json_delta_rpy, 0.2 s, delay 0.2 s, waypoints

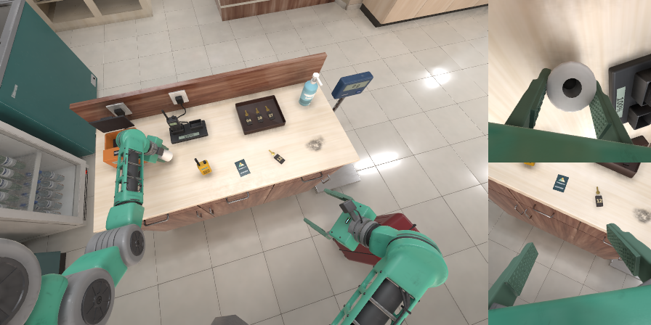R 457 -98 294, 16 62 -77, 98 0 20, 104. L 300 579 47, 21 6 -98, 89 40 22, 52. Base. Camera 245 35 879, 30 23 -93, 61 -79 0

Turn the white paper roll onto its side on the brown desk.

{"right": {"position": {"x": 0.2, "y": 0.3, "z": 0.1}}, "left": {"position": {"x": -2.8, "y": -20.7, "z": 5.1}, "rotation": {"roll": -12.9, "pitch": -9.9, "yaw": 11.0}, "grip": 0.41}, "base": {"forward": -0.4, "left": -0.3, "turn_left": 0.0}}
